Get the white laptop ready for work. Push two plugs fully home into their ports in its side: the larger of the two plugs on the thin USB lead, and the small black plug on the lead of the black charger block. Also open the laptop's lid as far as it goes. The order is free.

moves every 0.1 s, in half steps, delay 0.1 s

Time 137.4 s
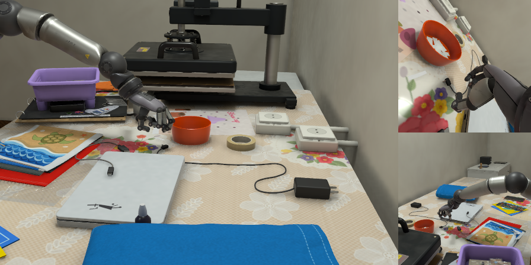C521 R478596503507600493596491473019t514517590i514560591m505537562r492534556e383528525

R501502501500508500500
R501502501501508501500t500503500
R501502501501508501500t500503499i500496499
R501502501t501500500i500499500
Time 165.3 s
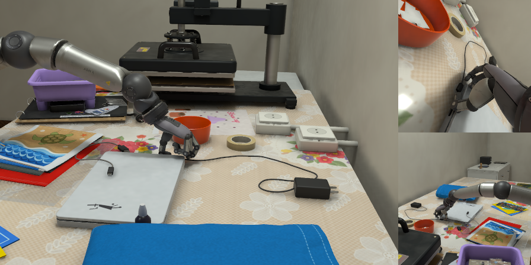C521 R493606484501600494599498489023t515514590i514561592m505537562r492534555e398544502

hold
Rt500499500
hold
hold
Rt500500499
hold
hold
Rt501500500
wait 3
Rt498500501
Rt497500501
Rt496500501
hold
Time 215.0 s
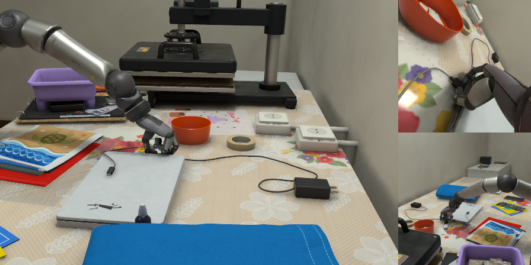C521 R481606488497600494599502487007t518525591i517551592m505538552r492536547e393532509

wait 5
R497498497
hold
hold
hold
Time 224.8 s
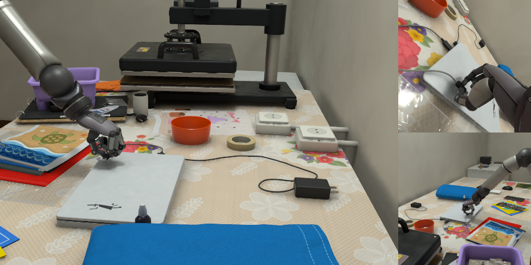C521 R453598471503600496598496480003t515526591i515546592m506537553r492535548e375506490

R487510592499542501500e486572721
R497514585500542500500e482606714
R502514582500542500500
R504514581501542499500
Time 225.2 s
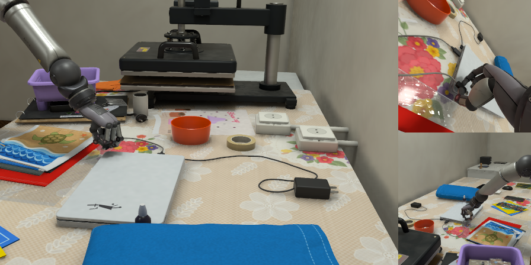C521 R450600486501600495591497459003t514526591i515546592m506537553r492536547e373514523

R503518572501538499500
R502528557499530499500e481582567
R500532535499522499500e492552534
R499532518e502526513
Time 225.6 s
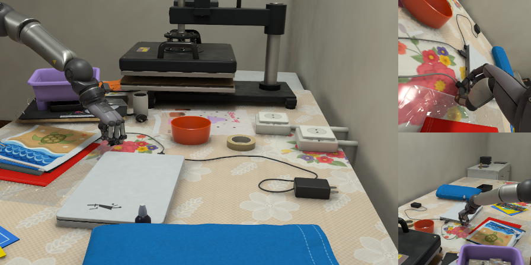C521 R451603498500600495581497441003t514526591i515546592m506537553r492536547e369532543

R499524507
R497514503
hold
hold
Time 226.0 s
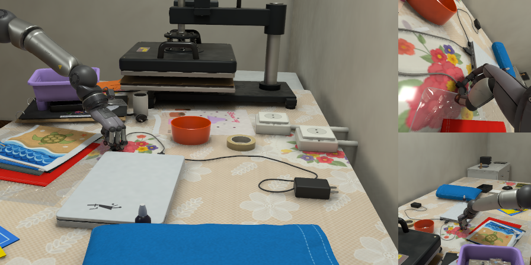C521 R451607500501600495578496437003t514526591i515546592m506537553r492536547e369536545

R497500500
hold
hold
Rt501503499i501496498
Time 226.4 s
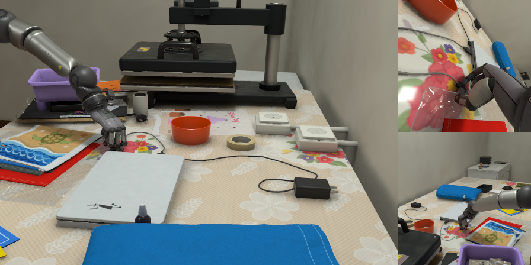C521 R451608500501600495578496437003t514526591i515546592m506537553r492536547e369536545

Rt500499500i500499500
Rt500498500i500502500
Rt500497500i500503500
Rt500496500i500504500
Rt500495500i499508500m500499502r500499502
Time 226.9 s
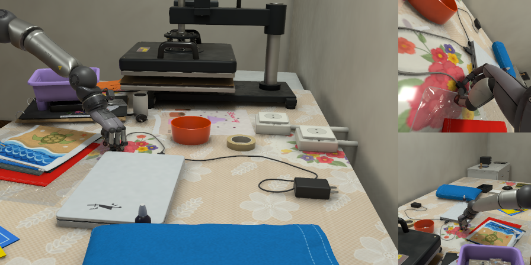C521 R451608500501600495578496437006t514524591i515548593m506537553r492536547e369536545

Rt500499500i499507499m500500505r500499504
Rt500502500m500500505r500498505
Rm500500505r500499505
Rm500500505r500499504
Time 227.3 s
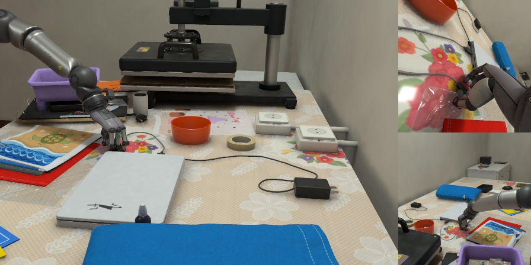C521 R451608500501600495578496437012t514521591i515556592m506537557r492534551e369536545

R499488501r500500503
R499472501e495476490
R499454501
R499438499
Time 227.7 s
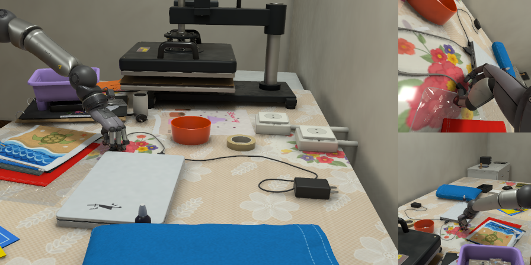C521 R451606500501600495578496437011t514523591i514556592m506537562r492534555e369535545

R499434499
R497438500e486464489
R497454500e490468488
R497470500e495478490
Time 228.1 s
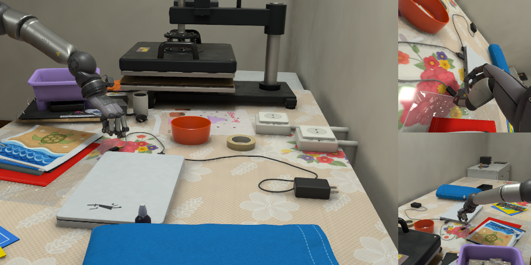C521 R451597500501600495578496437011t514523591i514556592m506537562r492534555e367529543

hold
R499494501
hold
hold
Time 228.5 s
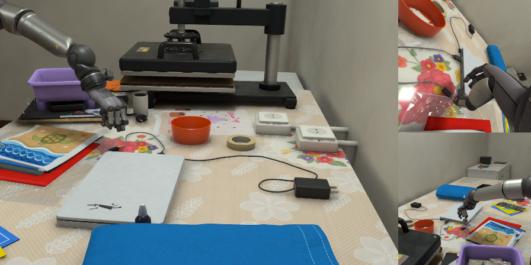C521 R451594500501600495578496437011t514523591i514556592m506537562r492534555e366526542

R498498496
R501494476497504494500
R503488442493510487500e512490484
R504480397487518479500e520482470
R500474357479522472500e529472455
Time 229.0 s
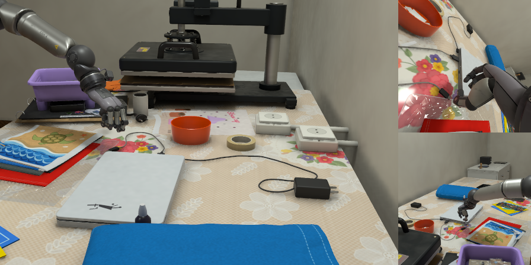C521 R452593497503600493576494436011t514523591i514556592m506537562r492534555e367526542

R492474328478524465500e535468442
R481478317478520462500e539466432
R468488324482512461500e540466423
R458502347489502462500e539466415
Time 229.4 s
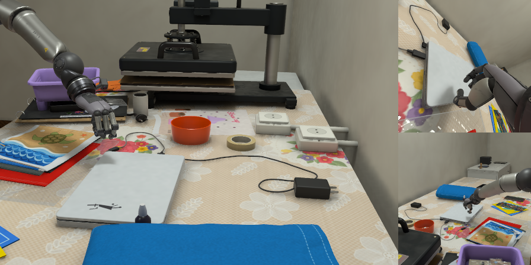C521 R452590471518597481565474429011t514523591i514556592m506537562r492534555e372521533

R451518380499494466500e537470414
R448530418509486470500e533476416
R449538452519482474500e528482421
R453540480525482480500e521486432
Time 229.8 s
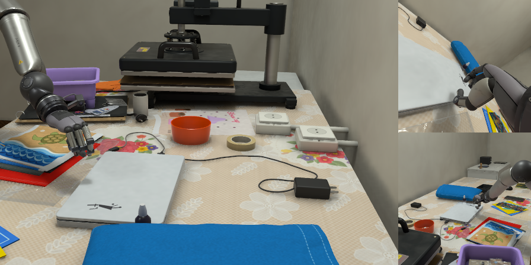C521 R446591449536591478559460430011t514523591i514556592m506537562r492534555e377516520

R462534497524484484500e514490444
R472524504518488490500e510494460
R483514506
hold
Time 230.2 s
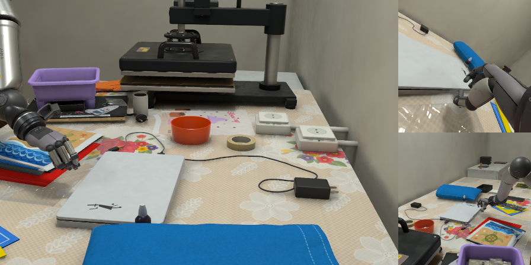C521 R440597447546589493561462431011t514523591i514556592m506537562r492534555e380514510

hold
hold
hold
Ri502495502r500495504
Ri503485496r500499509
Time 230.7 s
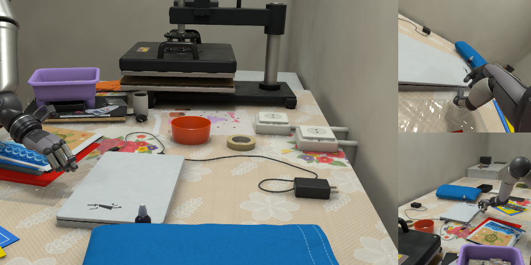C521 R439598448547588495562463431011t514523591i514556592m506537562r492534555e381514509

Ri503483489r499505514
Ri501484487r499506515
Ri499487486r499509514
Ri499490485r499511513
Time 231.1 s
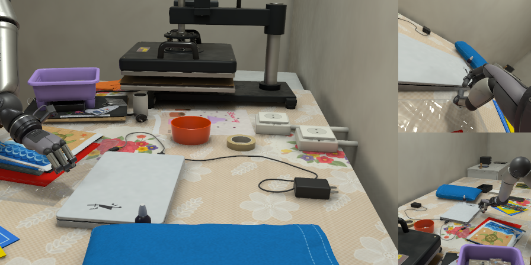C521 R439598448547588495562463431001t514523591i518537581m506537562r491536572e381514509

Ri499493485r500514513
Ri500497488r499516511
Ri500501491r499518509
Ri500503493r499520507
